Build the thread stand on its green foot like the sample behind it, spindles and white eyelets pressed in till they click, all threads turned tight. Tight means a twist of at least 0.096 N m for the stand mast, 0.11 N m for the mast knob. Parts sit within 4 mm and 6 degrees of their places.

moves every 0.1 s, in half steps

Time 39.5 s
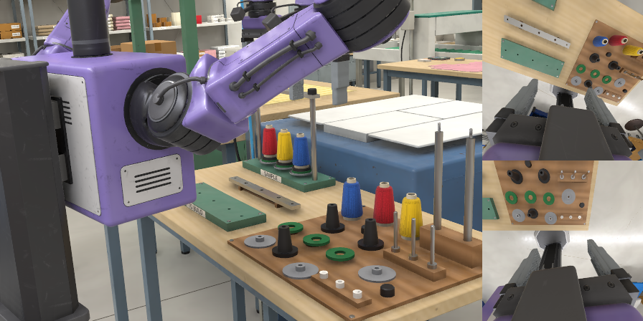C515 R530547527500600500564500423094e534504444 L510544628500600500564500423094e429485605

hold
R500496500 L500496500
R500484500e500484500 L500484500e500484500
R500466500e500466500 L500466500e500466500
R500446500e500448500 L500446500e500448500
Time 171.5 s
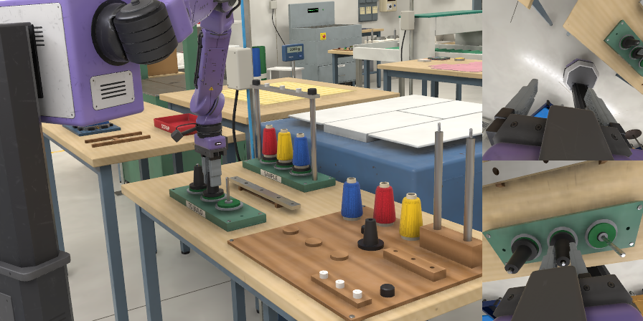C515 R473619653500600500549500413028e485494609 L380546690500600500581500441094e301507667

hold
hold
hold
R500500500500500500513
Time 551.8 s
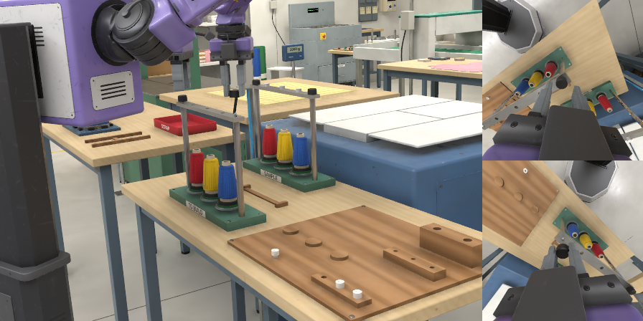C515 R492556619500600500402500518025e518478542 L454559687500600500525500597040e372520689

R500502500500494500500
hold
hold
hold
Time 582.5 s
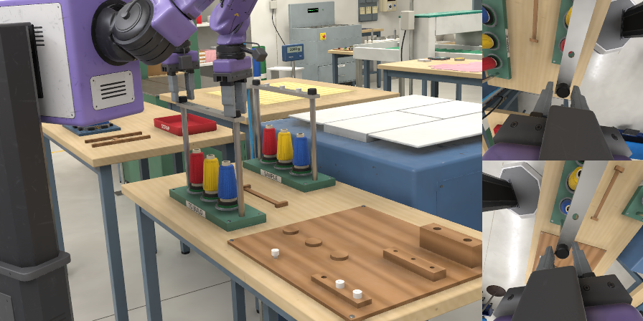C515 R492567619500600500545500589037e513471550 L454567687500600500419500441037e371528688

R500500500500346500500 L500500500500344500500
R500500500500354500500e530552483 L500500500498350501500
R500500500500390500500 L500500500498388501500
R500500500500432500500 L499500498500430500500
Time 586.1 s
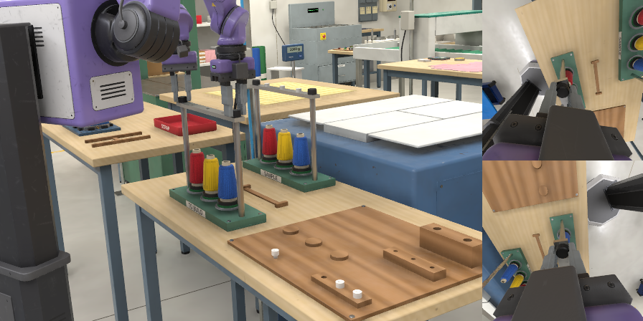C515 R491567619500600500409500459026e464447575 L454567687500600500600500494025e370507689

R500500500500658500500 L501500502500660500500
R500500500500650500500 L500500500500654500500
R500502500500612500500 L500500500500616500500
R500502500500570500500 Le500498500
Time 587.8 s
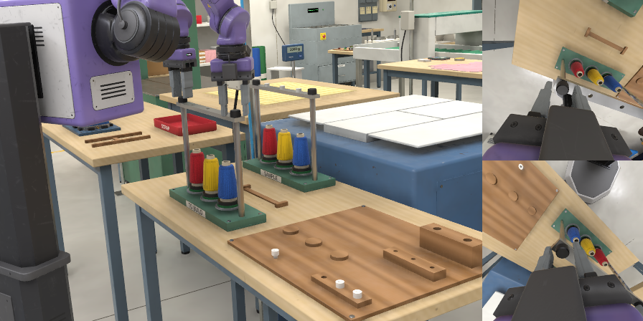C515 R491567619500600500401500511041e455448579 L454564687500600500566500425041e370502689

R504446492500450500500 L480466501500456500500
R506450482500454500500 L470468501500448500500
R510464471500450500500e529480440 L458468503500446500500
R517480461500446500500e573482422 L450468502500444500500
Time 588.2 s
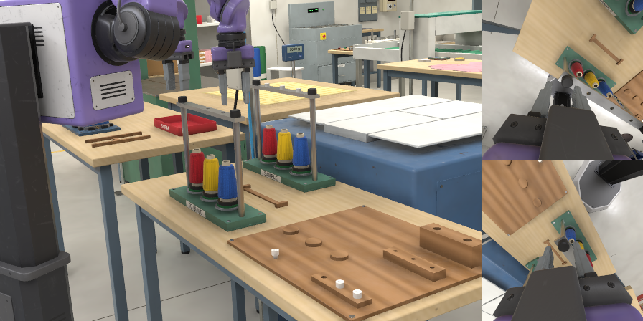C515 R492560618500600500401500485041e456445571 L450559687500600500582500443041e366500689

R526500450500444500500e592488423 L440468502498444501500
R537516441500444500500e591496431 L432470502498444501500
R547534434500444500500 L424470502498446501500
R553548426500446500500 L417470503500446500500
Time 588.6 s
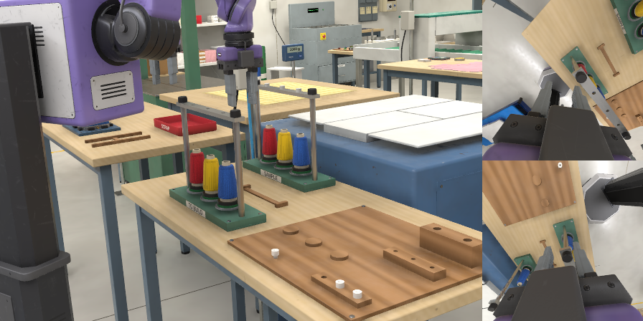C515 R497560610500600500409500458041e469443561 L441554687500600500595500468041e357499690

R558560422500446500500 L410470504500446500500
R564572417500446500489 L406472505500444500500
R567584412500444500500 L403472504498444501500
R566594407500444500500 L402474503498444501500
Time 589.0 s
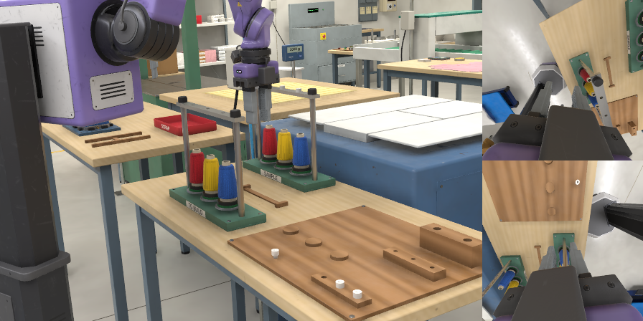C515 R506570598500600500424500434030e481446557 L427550688501600500600499496041e343498689

R559602405500444500500e596548491 L400476504500444503500
R551608404500444500500e594556495 L397478504500444503500
R537614403499444498500e590562506 L396480505500444503500
R523618401499444498500 L397482504498444501500
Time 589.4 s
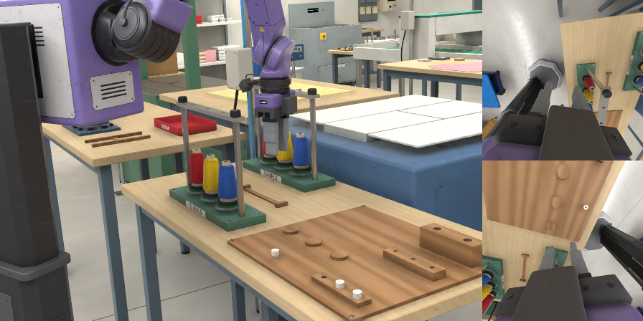C515 R515586584499600500446500416030e496454556 L413546688500600500597500524041e329499685

R506620402500444497500 L400486504498446501500
R491622404502446499500 L404488503500446500500
R479620411500446500500 L409490505500446500500
R472620417500446500500 L413492504500444500500
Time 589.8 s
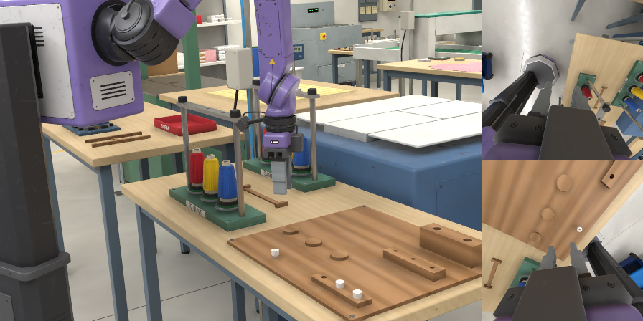C515 R515604570500600500472500404030e507466563 L398544689501600500586499550041e316503679

R469616430500444500500 L420496503498444501500
R469610443500446500500 L426500504500444503500
R474594462500452500500 L436504503500444503500
R483574475500462500500 L443508503500444503500
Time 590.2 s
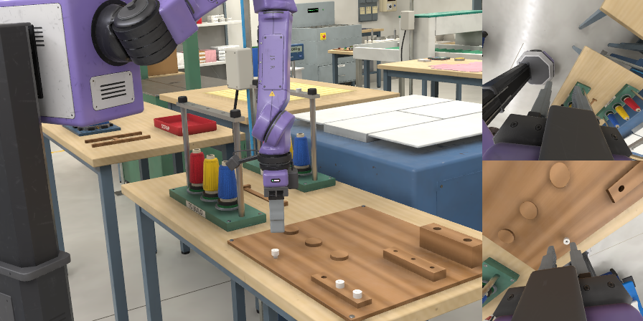C515 R511620561500600500499500400030e511484581 L387544689501600500569500573041e306507673

R490548488502474499500e496568552 L454510501498446501500
Re496538529 L464514501500446500500
L477514501500454500500
L486514501500462500500
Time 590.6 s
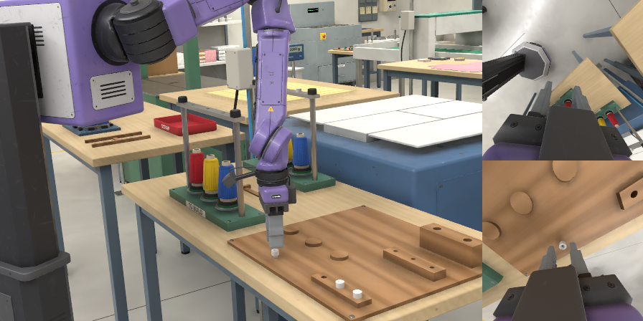C515 R509626559500600500511500401030e510492587 L381546689500600500546500589041e302509668

L493510501500476500500
L497506500500486500500
hold
hold
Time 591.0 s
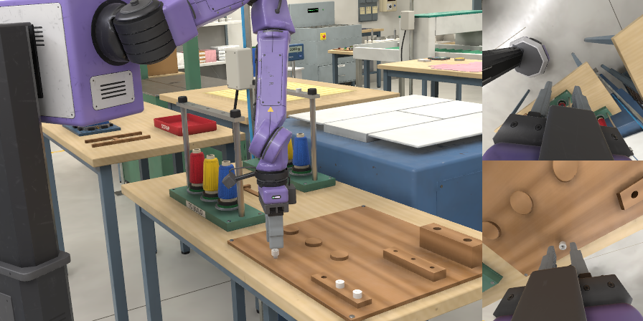C515 R510626559500600500511500401030e510492587 L380547689500600500536500593041e301510668

hold
hold
R500520500
R500536500498500501470
R500538500
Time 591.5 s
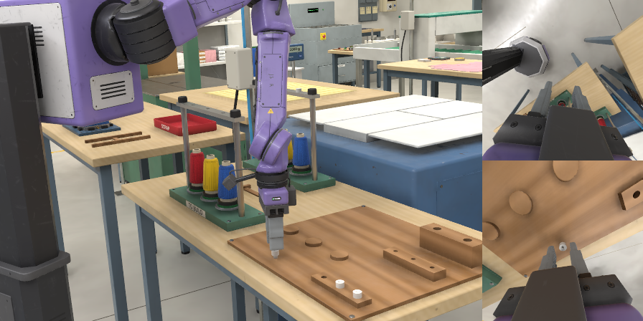C515 R510628560500600500511500401018e511494588 L380547689500600500536500593041e301510668

hold
hold
hold
hold
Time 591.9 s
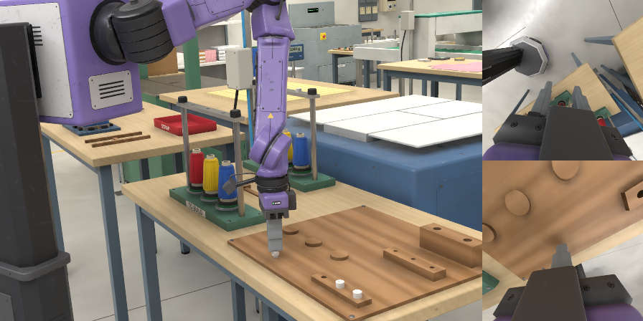C515 R510630559500600500511500401000e511496588 L379547689501600500536500593041e301510668

hold
R500508500
R500504500
R500500500
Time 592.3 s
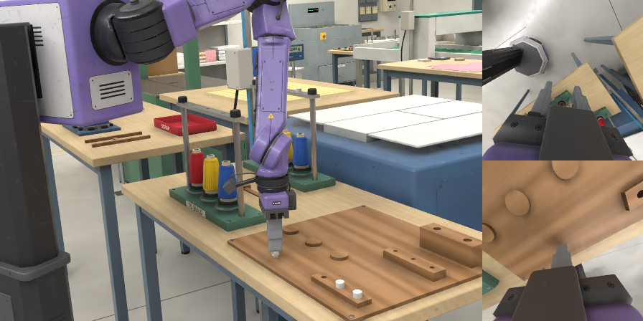C515 R510630559500600500511500401000e511496588 L380547689500600500536500593041e301510668

R500496500
R500490500
R500484500
R499480498
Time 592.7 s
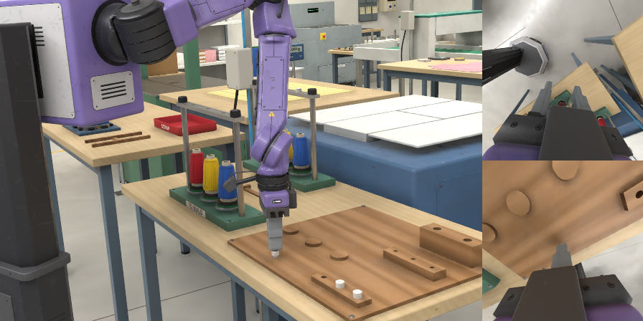C515 R510628559500600500511500401000e511495587 L380547689500600500536500593041e301510668

R500482500500500500530
R500488500
hold
hold
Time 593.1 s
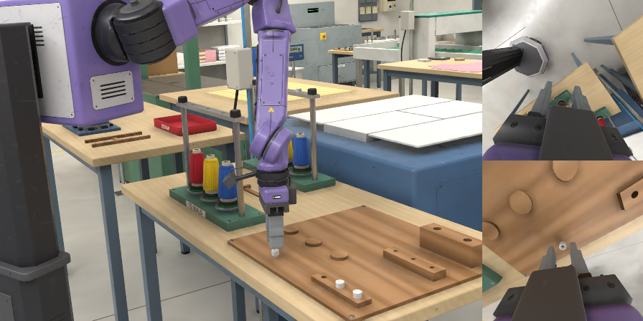C515 R510627560500600500511500401030e511492587 L380547689500600500536500593041e301510668

hold
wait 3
R500512500
R499522498
R499530498
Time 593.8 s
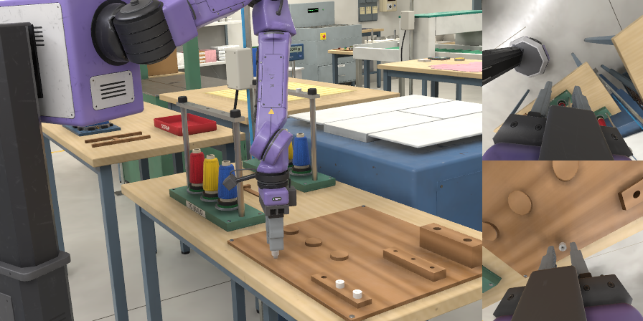C515 R509628559500600500511500401030e511493587 L380547689500600500536500593041e301510668

R500528500
R500520500
hold
hold
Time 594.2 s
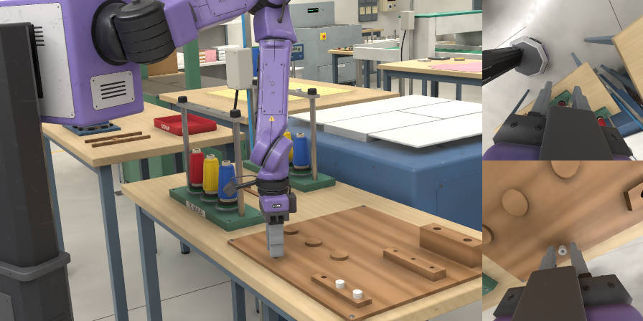C515 R509631559499600500511500401030e511497588 L380547689500600500536500593041e301510668

R500502500
hold
hold
R500500500500500500470
R500500500
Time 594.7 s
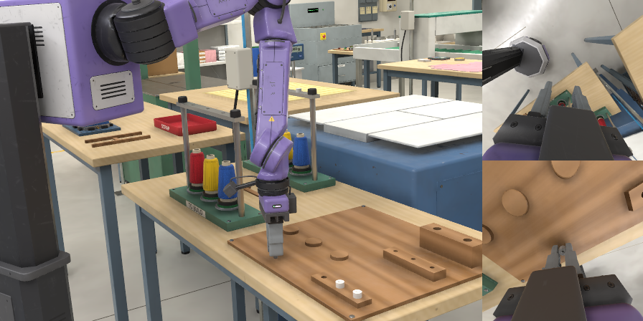C515 R509631559500600500511500401014e511497588 L380547689500600500536500593041e301510668

hold
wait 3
R500478500
R501456502e491452492
R512436508
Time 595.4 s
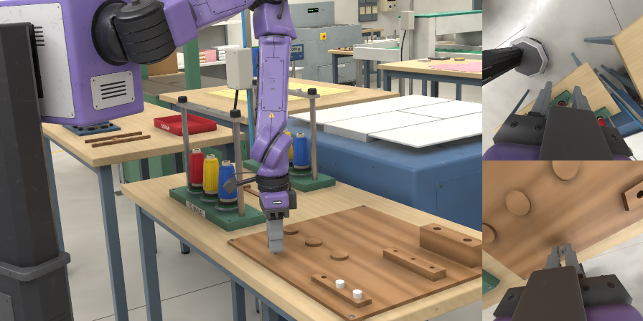C515 R510628560500600500511500401014e511495588 L380547689500600500536500593041e301510668

R524428519500498500500
R539412538500496500500
R553396555500494500500
R555380571500492500500
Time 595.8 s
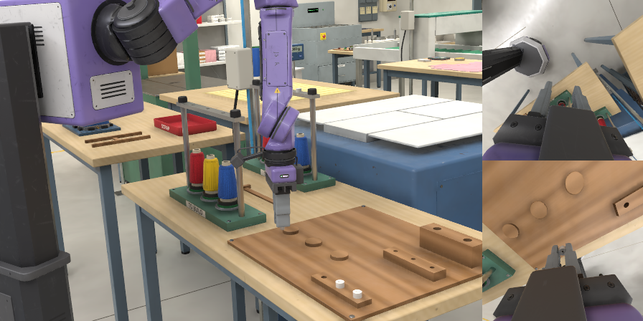C515 R515615565499600500512500401014e510480578 L380547690500600500536500593041e301510668

R551372582502490499500
R539370592502490499500
R527368599500490500500e467442367
R512370606500490500500e462454412
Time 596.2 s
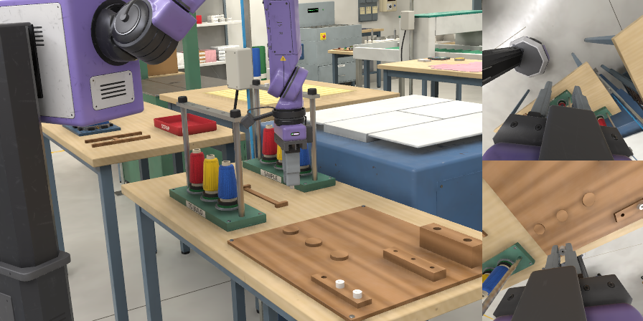C515 R521596578500600500517500401014e508465551 L380547689500600500536500593041e301510668

R501372612498490501500e461460446
R488376615500488500500e463466476
R478382616500488500500e465468498
R467388617500488500500e467470514
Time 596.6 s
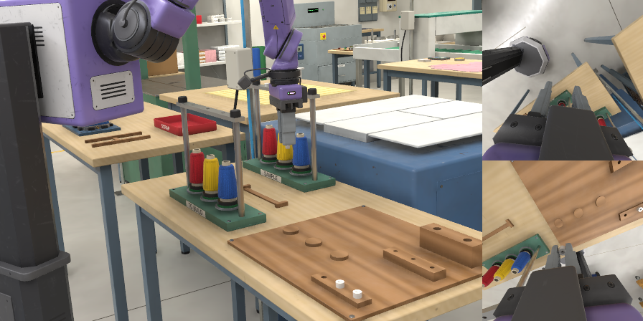C515 R520578595501600500523500403014e503459544 L380547689500600500536500593041e301510668

R458394622501490502500e470474527
R449400624501490502500e470476540
R440406626501490502500e469480548
R432412625501490502500e468482559
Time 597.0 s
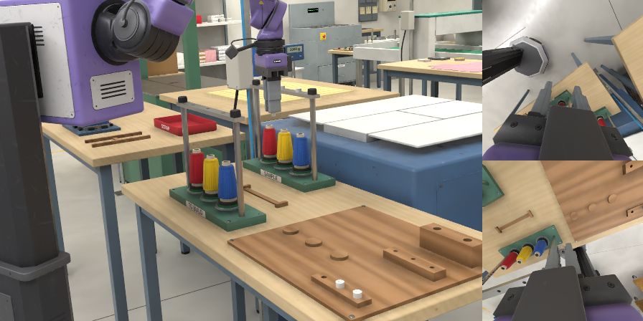C515 R512563613501600500527500404014e498455549 L380547689500600500536500593041e301510668

R425420626501490502500e466486566
R417426627501490502500e465488575
R413434628500488500500e463494582
R406444628500488500500
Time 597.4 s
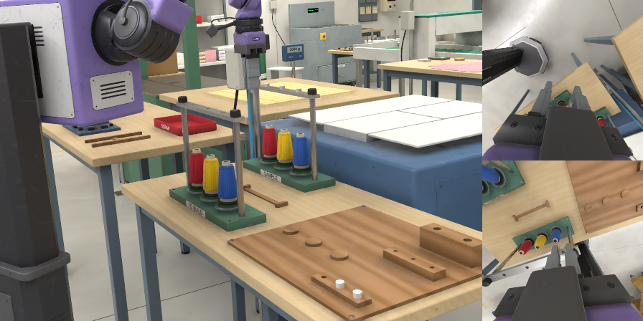C515 R501552631501600500532500405014e492452559 L380547689500600500536500593041e301510668

R403454628501488502500
R397466627501488502500
R393476626501488502500
R389494624501488502500e451528604
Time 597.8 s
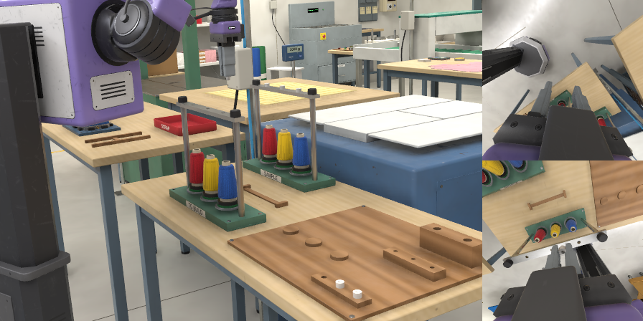C515 R486547650501600499538499408014e485453573 L380547689500600500536500593041e301510668

R387510621501486502500e452538606
R386536613501486502500e452550606
R393556603501486502500e451556604
R409568582501488502500e458556588
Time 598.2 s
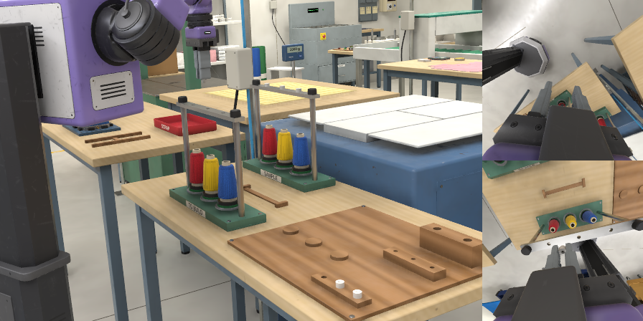C515 R469551666500600499545499411014e478459589 L380547689500600500536500593041e301510668

R431568558503490500500e467550568
R458552534503492500500
hold
hold
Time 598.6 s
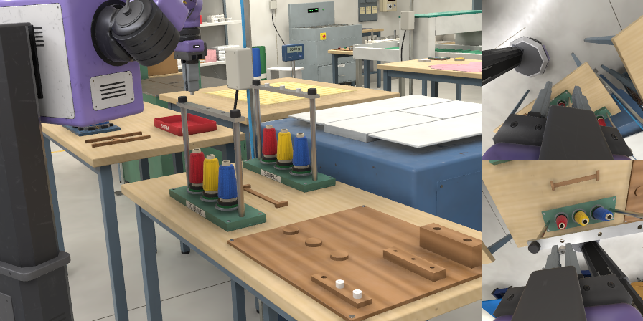C515 R462559672500600500548500412014e474466598 L380547690500600500536500593041e301510668

hold
hold
R500500500
hold
hold
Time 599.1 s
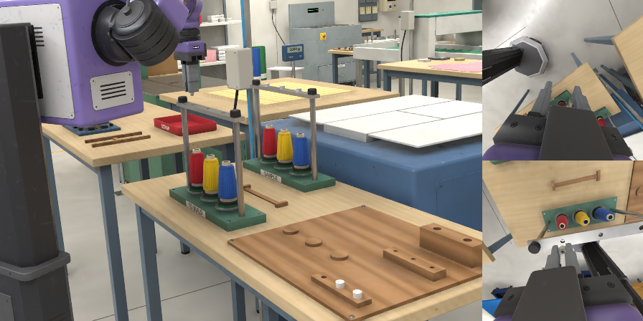C515 R462559672500600500548500413014e473466598 L380547689500600500536500593041e301510668

hold
R500520500
R501538502
R500544500
R501534502
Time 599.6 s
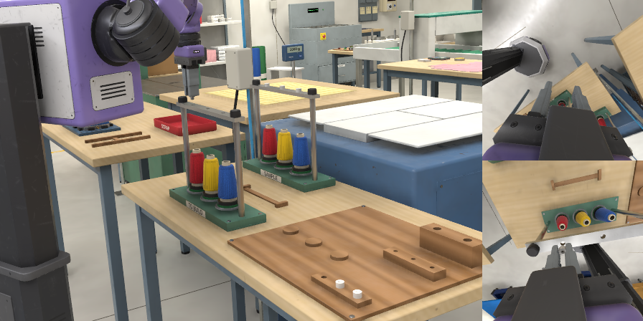C515 R462563672500600500548500412014e473468600 L380547689500600500536500593041e301510668

R502522499
R502514499
R500510497
R500510500
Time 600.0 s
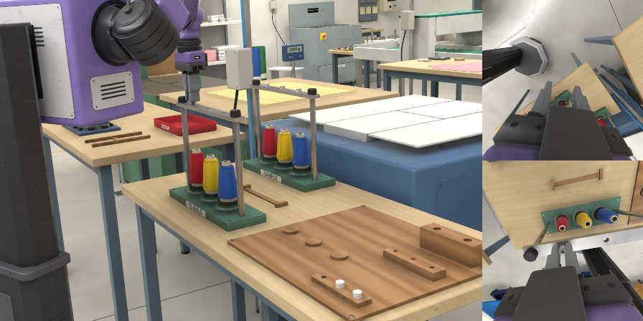C515 R462565672500600500548500413014e473469600 L380547689500600500536500593041e301510668

hold
hold
R500502500
hold
hold
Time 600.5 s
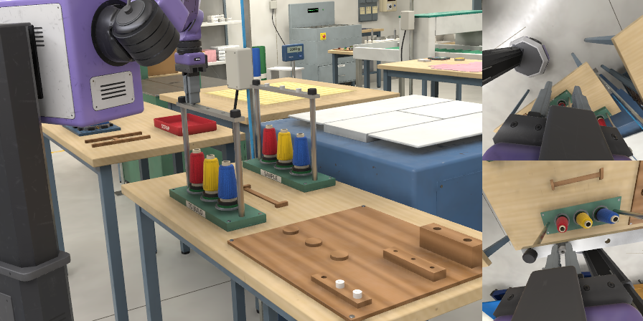C515 R462566672500600500548500413014e473469601 L380547689500600500536500593041e301510668

R500502500
R500504500
R500506500
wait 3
R500510500
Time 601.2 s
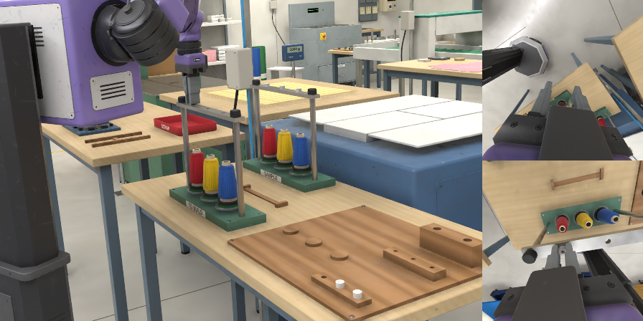C515 R462567672500600500548500413014e473469601 L380547689500600500536500593041e301510668

R500516500
R500520500
R500524500
hold
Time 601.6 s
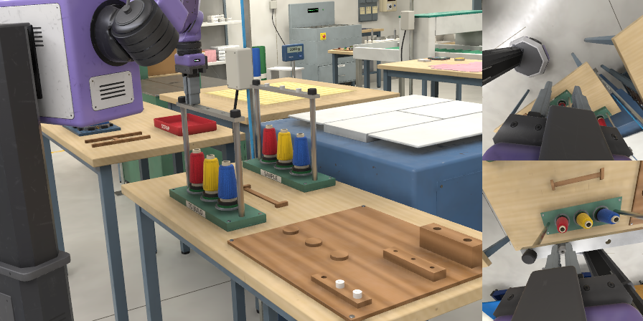C515 R462567672500600501548501412014e473469601 L380547689500600500536500593041e301510668

hold
R500516500
R500512500
R500506500
R500504500
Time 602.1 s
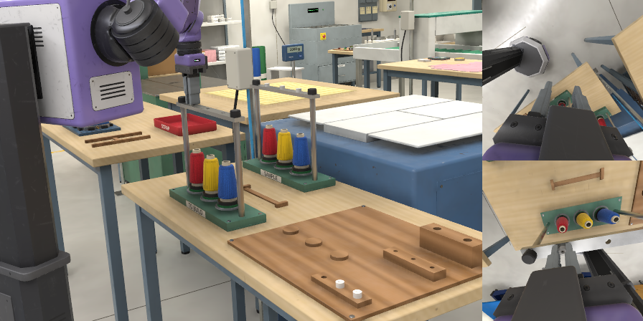C515 R462567672500600500548500413014e473469601 L380547689500600500536500593041e301510668

R500502500
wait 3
R500500500
R500498500
hold
R500496500
hold
hold
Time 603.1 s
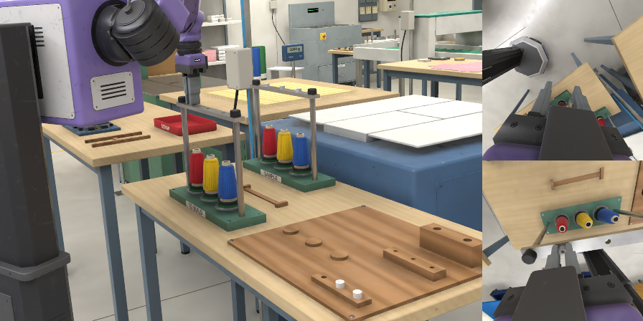C515 R462567672500600500548500413014e473469601 L380547689500600500536500593041e301510668

R500496500500500500515
hold
hold
hold
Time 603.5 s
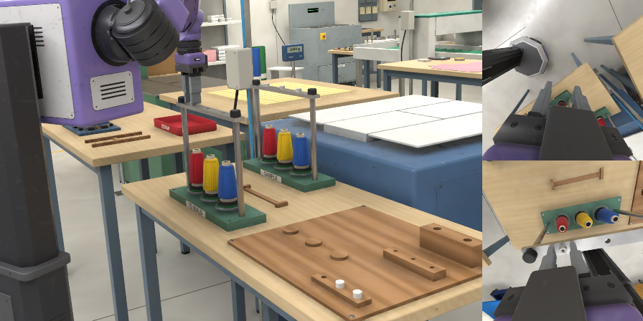C515 R462566672500600500548500412029e473469601 L380547689500600500536500593041e301510668

R500498500
R503482497499502498500
R511464491499506498500
R534458469500510500500
R561462445500512500500e538458446
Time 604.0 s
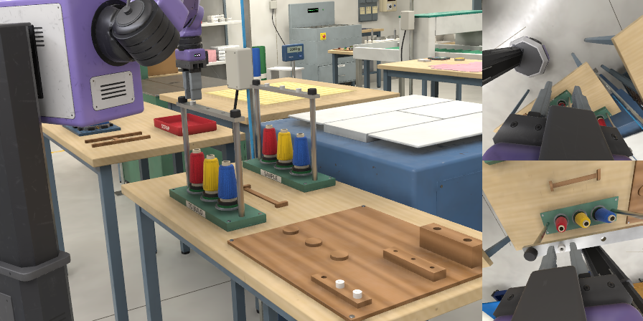C515 R463563672500600500547500412029e473467599 L380547690500600500536500593041e301510668

R589480420500512500500
R605494404500512500500
R612510393500510500500
R610520388500510500500
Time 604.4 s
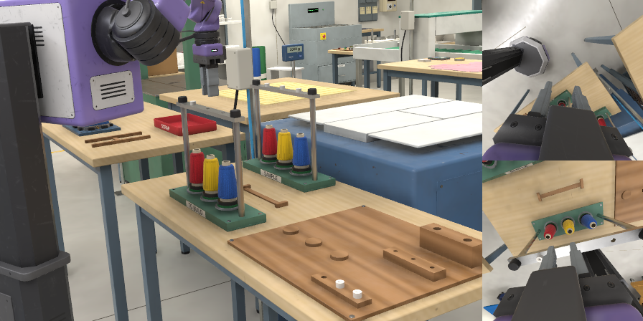C515 R477561659500600500541500409029e481460589 L380547689500600500536500593041e301510668

R606528383500508500500e558478419
R602532381500508500500e558484419
R599536378500508500500e556490420
R595540376497508500500e551494423
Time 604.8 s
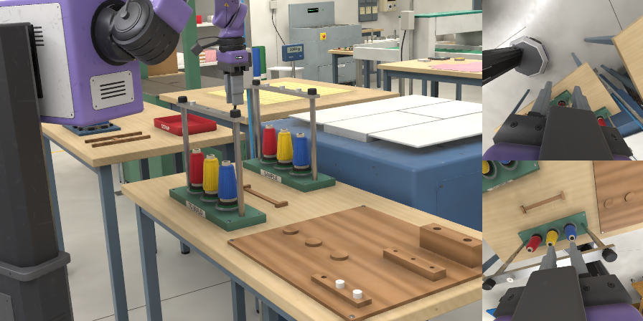C515 R493565642500600501537501407029e490457577 L380547689501600500536500593041e301510668

R591542374497508500500e546498424
R585544374497508500500
R580546370500508500500
R576548368500506500500
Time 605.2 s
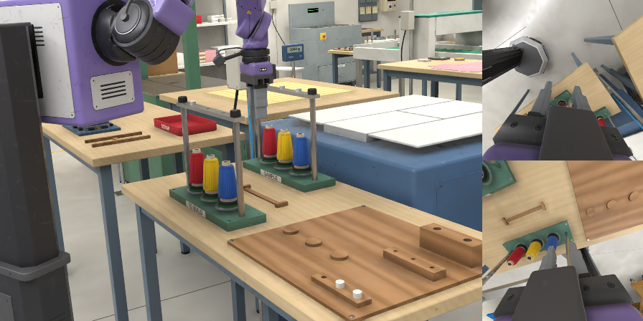C515 R507571624500600500533500406029e497457565 L380547689500600500536500593041e301510668

R574550365500506500500e533508424
R571552365499506498500e530510426
R567552363499508498500
R560554361
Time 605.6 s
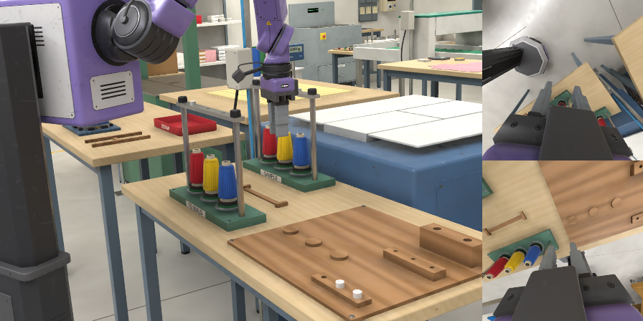C515 R518579604500600501530501405029e502459554 L380547689500600500536500593041e301510668

R554554361499508498500
R551556360
R547558358497508500500e524524434
R546560357e523528433
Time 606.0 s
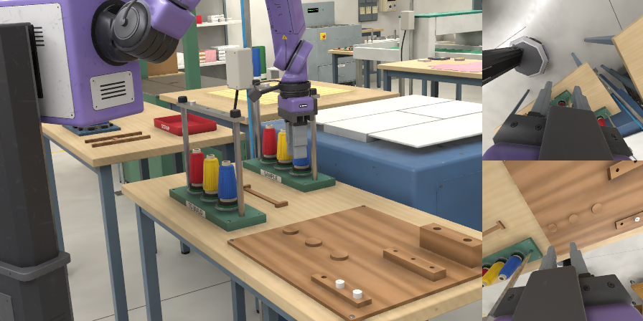C515 R526587584500600501527500404029e505461544 L380547689500600500536500593041e301510668

R540562356498508501500e522530435
R536564354500508500500e518528452
R532564355500508500500e518528465
R526566355499508498500
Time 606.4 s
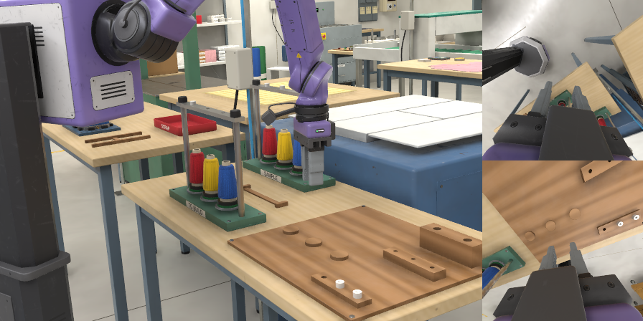C515 R531597563499600501523501403029e508466535 L380547689500600500536500593041e301510668

R522566356499508498500e522538464
R519568356499508498500e523546455
R518572357499508498500e524552450
R513576358499508498500e521562444
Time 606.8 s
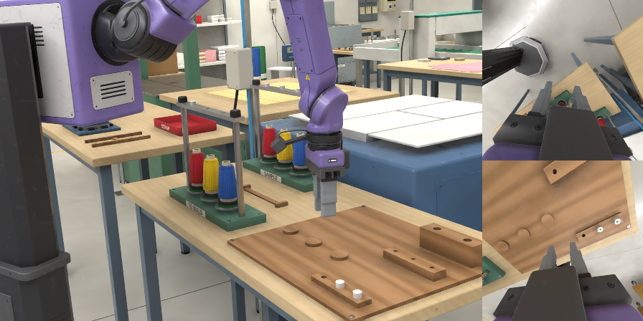C515 R535607542499600501519501402029e512472528 L380547689500600500536500593041e301510668

R510582363499510498500e520570440
R505586373499512498500e519578441
R504584397499512498500e518578449
R501576425499512498500
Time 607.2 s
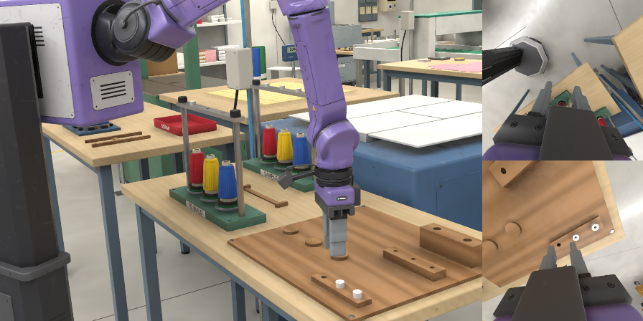C515 R536619523500600501514501401029e515483519 L380547689500600500536500593041e301510668

R499554454
hold
hold
hold
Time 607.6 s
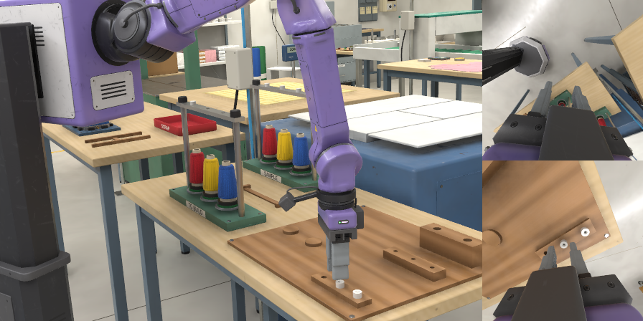C515 R536626517500600500510500401029e516489516 L380547689500600500536500593041e301510668

hold
hold
hold
R503512497
R506522495498500501500
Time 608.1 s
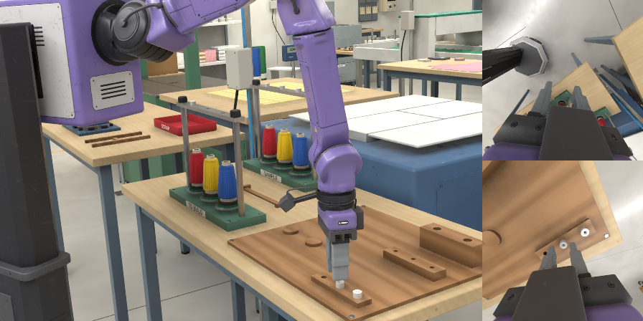C515 R536626517500600500510500401029e516489516 L380547689500600500536500593041e301510668

R506530495
R506530498
hold
hold
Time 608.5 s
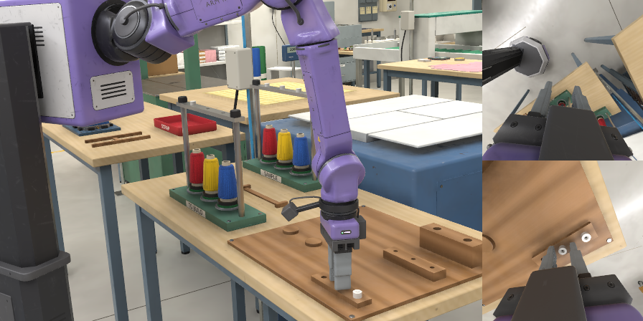C515 R537631516500600499510500401029e517494516 L380547689500600500536500593041e301510668

R500504500
hold
hold
R500500500500500500471
hold
